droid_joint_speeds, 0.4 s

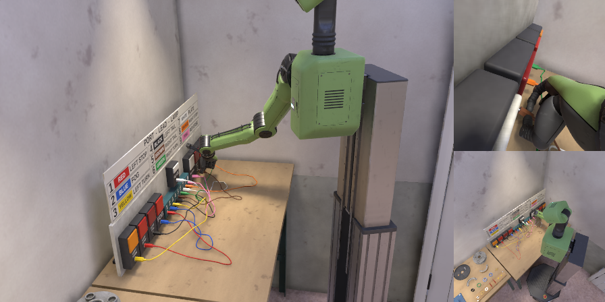R joints 10 38 54 -65 114, 396 -613 33, 25 -8 -97, -44 -90 -4, 1, tips 20 34 107, 22 56 109, 7 46 62, -10 43 56. Torso joints 870. Base. Camera 453 1154 877, -9 -92 -39, -99 11 -4

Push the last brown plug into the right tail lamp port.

[0.09, -0.01, -0.10, 0.03, -0.05, 1.00, 0.000, 0.000, 0.000, 0.000, 0.000, 0.000, 0.000, 0.000, 0.000, 0.000, 0.000, 0.000, 0.000, 0.000, 0.000, 0.000]
